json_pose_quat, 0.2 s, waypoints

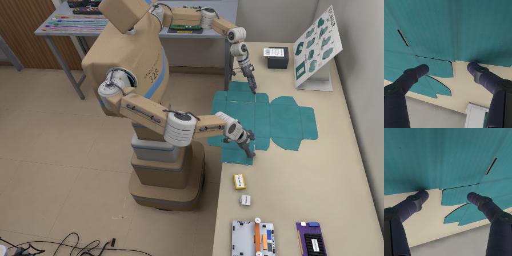R 554 -195 828, 43 30 -85, -6 95 30, 58, tips 0 -38 146, 0 37 147. L 556 187 828, 42 -31 -85, 7 95 -30, 57, tips 0 37 146, 0 -37 147. Base. Camera 471 -892 1822, -17 61 -78, 98 16 -9
{"right": {"position": [0.554, -0.195, 0.828], "rotation": [0.224, 0.003, 0.962, 0.156], "gripper": 0.058, "thumb": [0.000, -0.038, 0.146], "index": [0.000, 0.037, 0.147]}, "left": {"position": [0.556, 0.187, 0.828], "rotation": [0.220, 0.002, 0.963, -0.158], "gripper": 0.057, "thumb": [0.000, 0.037, 0.146], "index": [0.000, -0.037, 0.147]}, "base": [0.000, 0.000, 0.000]}

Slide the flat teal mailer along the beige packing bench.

{"right": {"position": [0.533, -0.195, 0.828], "rotation": [0.181, 0.001, 0.971, 0.158], "thumb": [0.000, -0.037, 0.147]}, "left": {"position": [0.535, 0.186, 0.828], "rotation": [0.180, 0.003, 0.971, -0.159], "gripper": 0.058}}
